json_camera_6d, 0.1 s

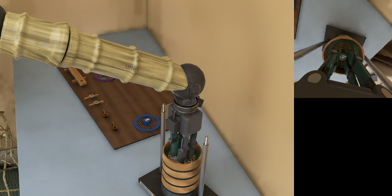R 98 145 1112, 0 81 59, 60 47 -65, 20. Base. Camera 942, 0 -81 -58
{"arm": {"position": [0.098, 0.145, 1.112], "rotation": [0.799, -0.352, 0.488, 0.602, 0.470, -0.645], "gripper": 0.020}, "base": [0.000, 0.000, 0.000]}

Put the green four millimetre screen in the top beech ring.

{"arm": {"position": [0.099, 0.147, 1.112], "rotation": [0.798, -0.352, 0.489, 0.602, 0.470, -0.645], "gripper": 0.034}, "base": [0.000, 0.000, 0.000]}
